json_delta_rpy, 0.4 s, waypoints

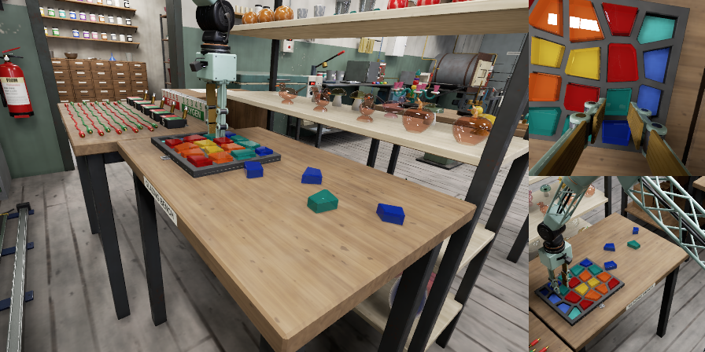R 822 190 846, 0 0 -100, 0 100 0, 42. Camera 384 -637 1073, 58 72 -38, 80 -60 6

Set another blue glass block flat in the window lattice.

{"arm": {"position": {"x": -0.2, "y": -1.9, "z": 18.4}, "rotation": {"roll": 0.0, "pitch": 0.0, "yaw": 0.2}, "grip": 0.32}}
